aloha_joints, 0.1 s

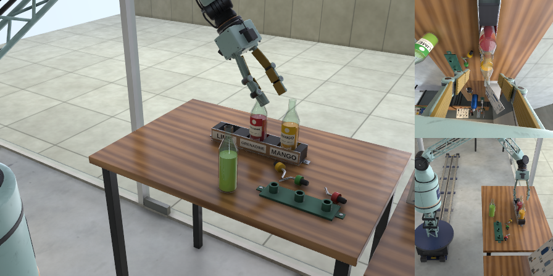R joints 1 54 83 130 -56 -50, 933 -234 221, -1 -64 -77, 99 -9 6, 92. Torso joints 220. Base. Camera -280 -826 747, 73 51 -46, 57 -82 -1
[0.021, 0.943, 1.442, 2.264, -0.975, -0.881, 0.52, 0.220, 0.000, 0.000, 0.000]

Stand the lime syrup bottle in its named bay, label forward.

[-0.012, 0.861, 1.547, 2.270, -0.942, -0.848, 0.52, 0.220, 0.000, 0.000, 0.000]
